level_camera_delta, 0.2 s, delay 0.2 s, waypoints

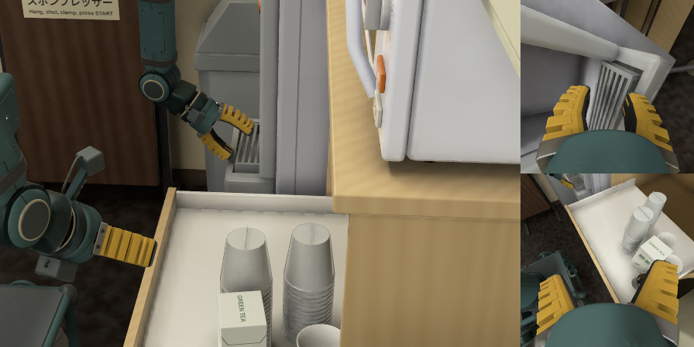R -185 611 839, 37 67 64, 90 -8 -44, 87. L -40 815 1474, 78 61 -14, -62 78 -9, 47. Camera 871, 0 52 86, 100 -1 0

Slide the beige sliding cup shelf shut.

R500500500 L459474492500500500499
